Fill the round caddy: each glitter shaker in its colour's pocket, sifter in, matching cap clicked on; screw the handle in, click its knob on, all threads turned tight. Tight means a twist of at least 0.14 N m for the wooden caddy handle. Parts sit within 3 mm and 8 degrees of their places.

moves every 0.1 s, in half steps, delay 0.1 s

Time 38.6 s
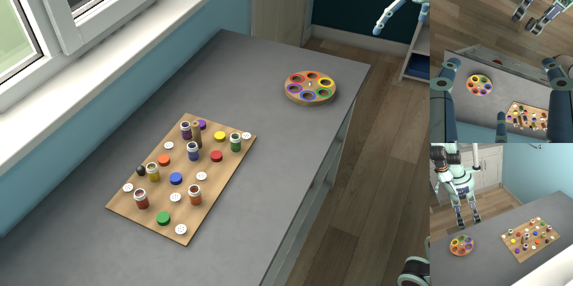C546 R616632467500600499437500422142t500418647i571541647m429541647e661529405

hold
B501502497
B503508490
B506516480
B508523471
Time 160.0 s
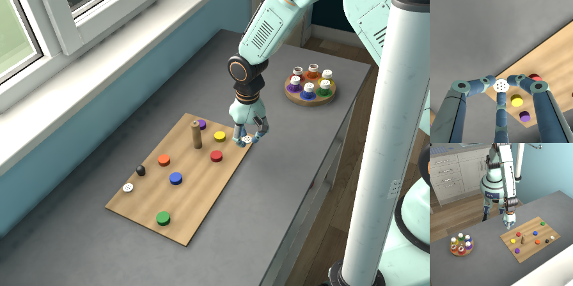C546 R513693442499600500401500513024t500480646i517510647m482510646e548558408

R561490585502490499500
R560490583502490499500m504497498
R562488586502490499500
R561488585502490499500
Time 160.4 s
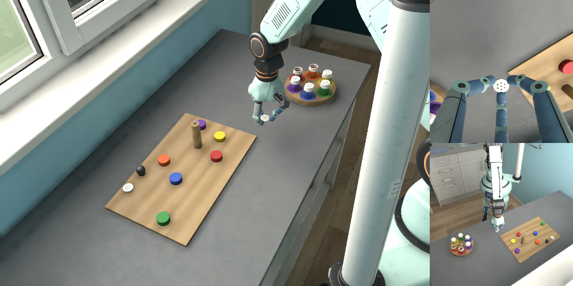C546 R526690461499600500400499505024t500480646i517510647m482510646e557559415

R562490586501490497500
R562490586501490497500
R561490585502490499500
R561490585502490499500
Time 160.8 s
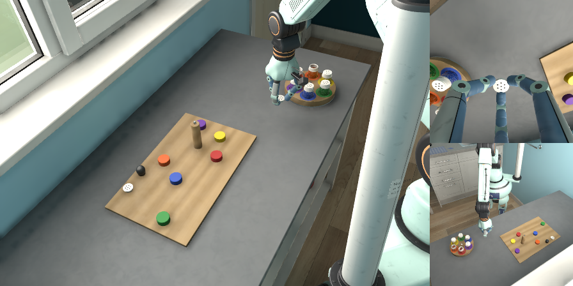C546 R540688479500600500400500497024t500480646i517510647m482510646e564563423

R563492584500490500500
R563492584500490500500
R561492585502490499500
R561494585502490499500
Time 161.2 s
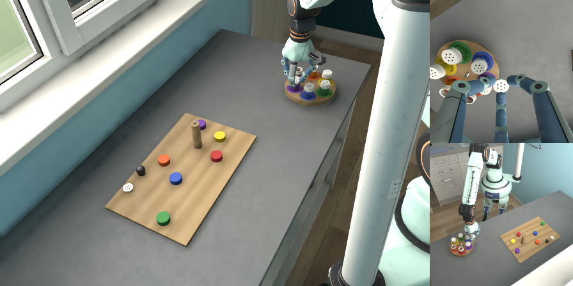C546 R555686500500600499401500488024t500480646i517510647m482510646e574572432

R560496583502490499500
R560498583502490499500
R554502575502492499500
R544506562502494499500
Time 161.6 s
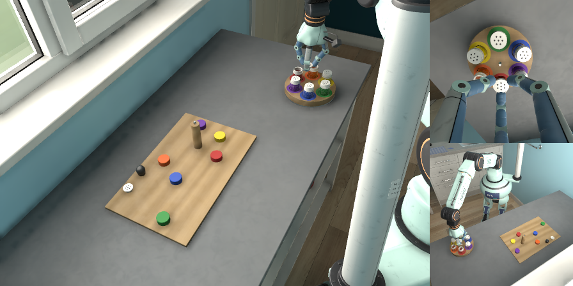C546 R567685516500600499402500482024t500480646i517510647m482510646e579582438

R530510543502494499500
R520512526
R509508511
hold
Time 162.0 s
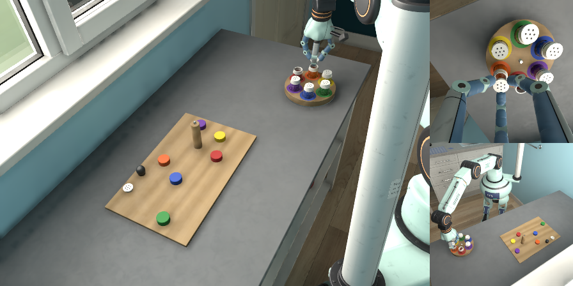C546 R573688524500600500402500479024t500480646i517510647m482510646e583595443

hold
hold
hold
R498506501
R500510500
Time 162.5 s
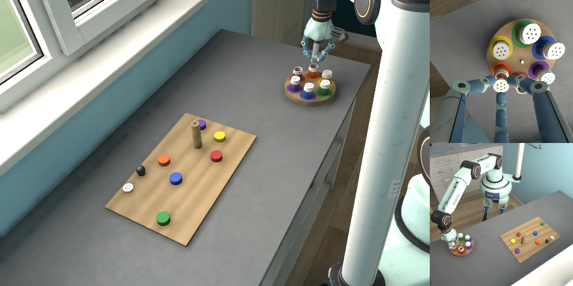C546 R573688524500600500402500479024t500480646i517510647m482510646e583595443

R500512500498500501500i494495497m506498498
R500510500
R500512500
R500512500
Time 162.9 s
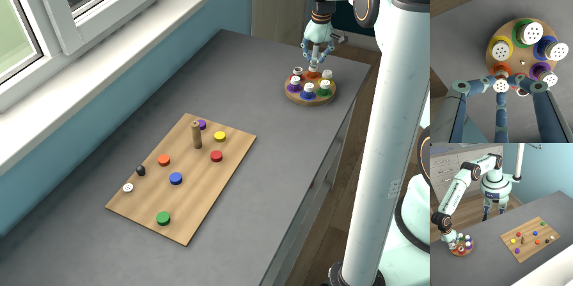C546 R573690525500600499402500479024t500480646i517509647m482510646e583597444

R500510500
R500508500
R500510500
R500510500
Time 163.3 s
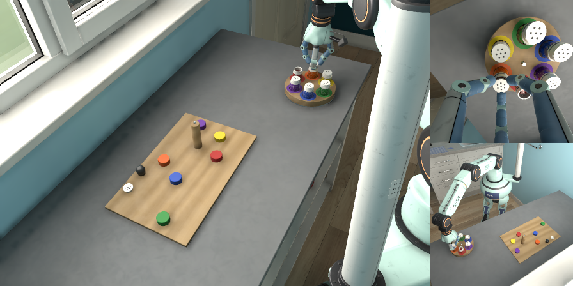C546 R573692524500600499402500479024t500480646i517509647m482510646e583598444

R500508500
R500506500
Ri494497497m504497498
hold
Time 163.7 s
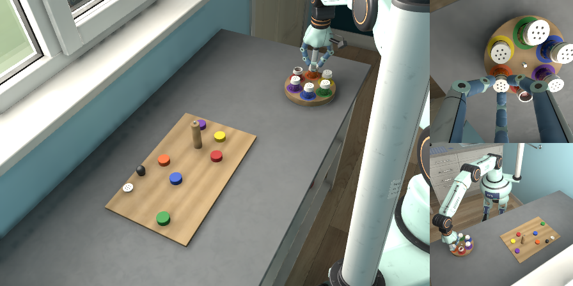C546 R573694524500600499402500479024t500480646i517509647m482510646e583600444

hold
Rt500503499i497498499m503498499
Rt500501500i500499500m501500500
Rt500498500i502501500m499501500
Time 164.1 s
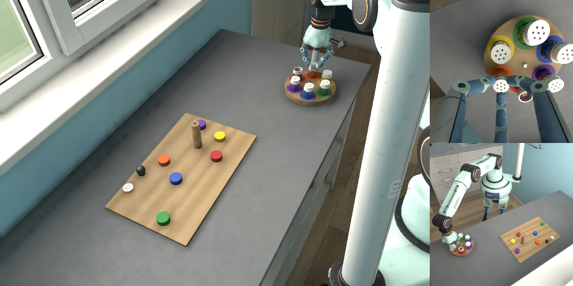C546 R573694524500600499402500479024t500480646i517510646m482510646e583599444

Rt500496500i504502500m497502500
Rt500493500i506504500m494504500
Rm493504501
R500500500m496502501
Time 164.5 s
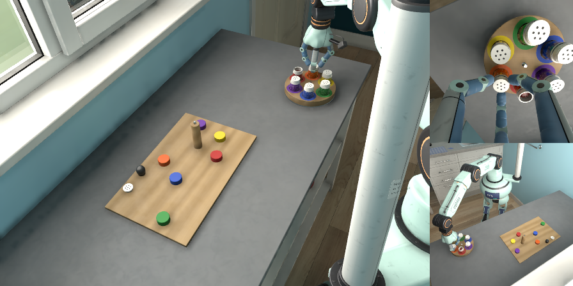C546 R573694524500600499402500479032t500476647i520511647m479512646e583600444

Rt500499500m499500501
R500492500
R499478498m501500500
R487464489
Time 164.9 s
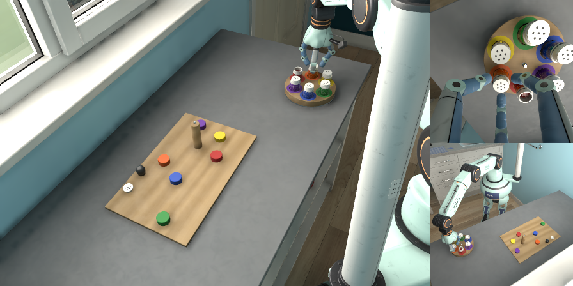C546 R573694524500600499402500479040t500472647i524514647m476514647e583599444

R463458473500504500500
R441460456500508500500
R427470443498508501500
R420478438498508501500
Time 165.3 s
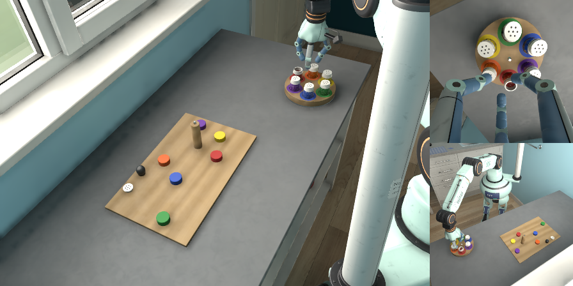C546 R565685519500600500402500482039t500472647i524514647m476514647e579587441

R416482436500510500500
R414484432500510500500
R417488433498508501500
R415490434498508501500
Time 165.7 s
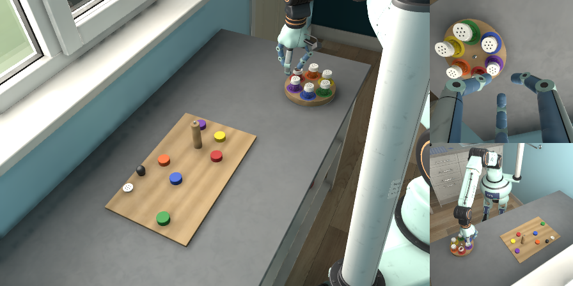C546 R545681503500600500401500489039t500472647i524514647m476514647e568573431

R416492436498510501500
R413492435498510501500
R415492434498508501500
R416492436498508501500
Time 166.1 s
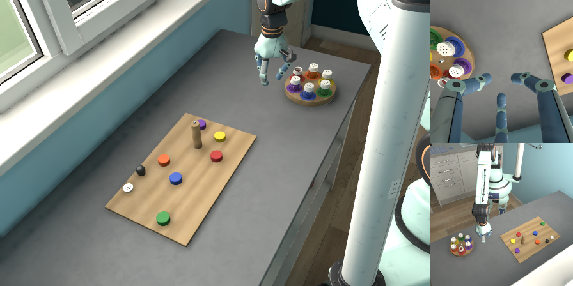C546 R526679489500600500400500496039t500472647i524514647m476514647e559567424

R414494432500510500500
R416492436501510502500
R415492434499510503500
R418494435498508501500
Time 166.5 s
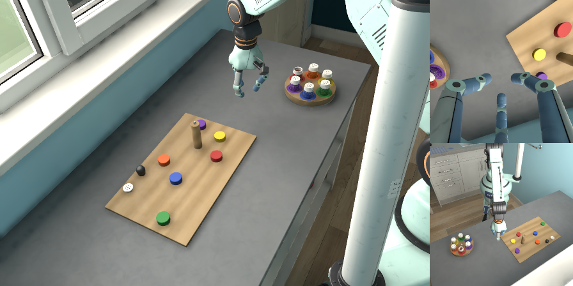C546 R510678476500600500400499503039t500472647i524514647m476514647e553565418

R415494434498508501500
R414492432498510501500
R414492432500510500500
R414492432500510500500
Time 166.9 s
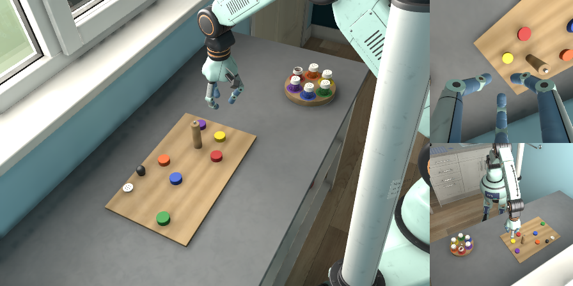C546 R492676462499600500400499510039t500472647i524514647m476514647e544565411

R415494434498508501500
R417494437499508503500
R417498433499510503500
R414500432498510501500
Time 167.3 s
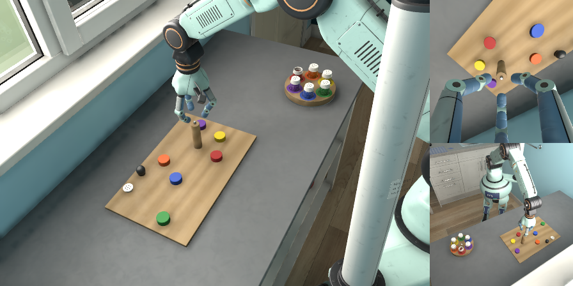C546 R473674447500600500401500517039t500472647i524514647m476514647e535567404

R414502432500508500500
R415506434501508502500
R418512435499510503500
R419520436498510501500
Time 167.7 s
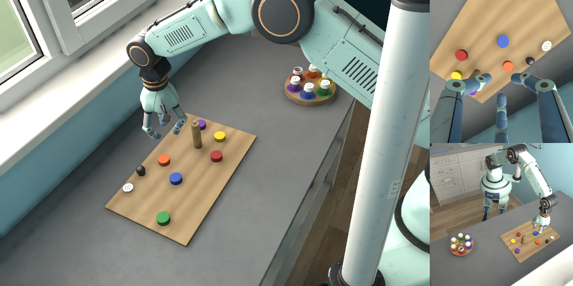C546 R454675433499600501403499524039t500472647i524514647m476514647e524574397

R420528438500508500500
R424538442501508502500
R432552447499510503500
R445562458499508503500
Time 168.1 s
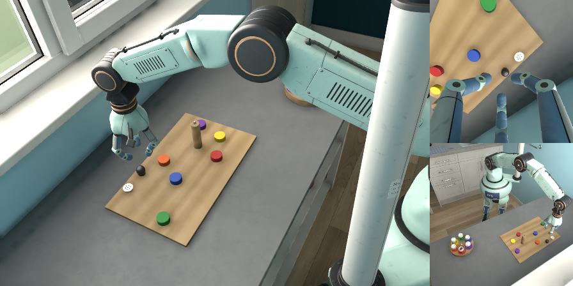C546 R437681419500600500405500530039t500472647i524514647m476514647e514588391

R462566471501506502500
R478560483501506502500
R490546492
R496528498498502501500
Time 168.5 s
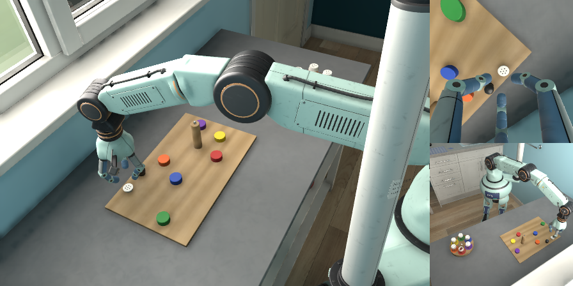C546 R428695412499600501407499536039t500472647i524514647m476514647e507607386

R498512501
hold
hold
R500512500
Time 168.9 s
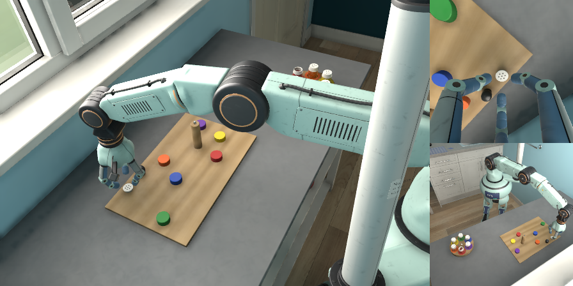C546 R427698412499600500407499537039t500472647i524514647m476514647e507609386

R497524499503500501500
R497534499
R499536498
R500530500
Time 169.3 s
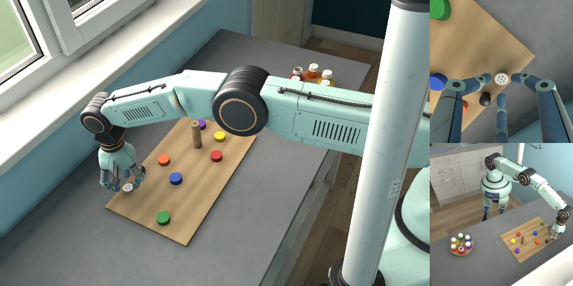C546 R427702412499600501407499537039t500472647i524514647m476514647e507613386

R500518500
R500508500
R500504500
hold
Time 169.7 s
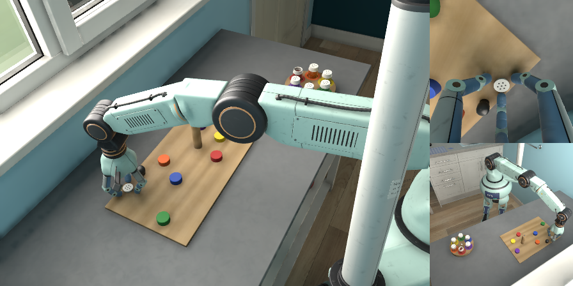C546 R427707412499600501407499537039t500472647i524514647m476514647e506616386

hold
Rt500505500i495497500m505497500
hold
Rt500505500
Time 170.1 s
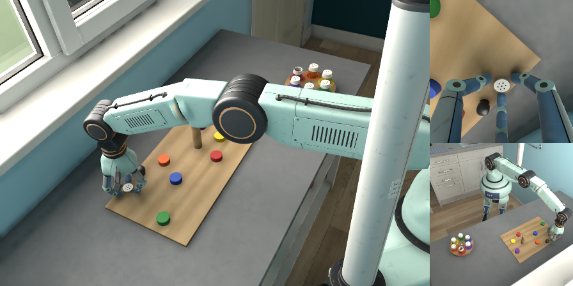C546 R427707412499600501407499537033t500475647i521512647m479512647e506617386

Rt500505500i495497500m505497500
Rt500505500i495497500m505497500
Rt500505500i495497500m505497500
Rt500501500i498499499m502499499
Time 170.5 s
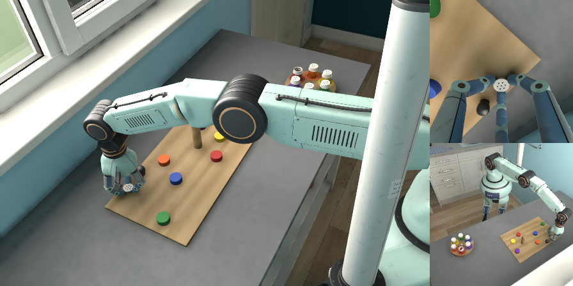C546 R427707412499600501407499537025t500479647i518510648m482510648e506616386

Rt500504498i493497497m507496497
R500494500t500505497i493496496m508496496
R501476502
R502450503500502500500t500504498i493497497
R509426507500504500500m507497497
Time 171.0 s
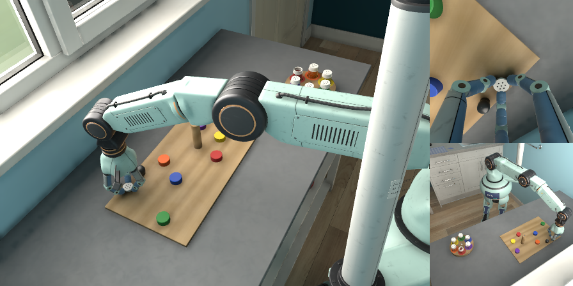C546 R427705412499600501407499537024t500480646i518509647m483510647e506614386

R521414516500506500500
R536412530500508500500
R550426542499508498500
R561438552499508498500
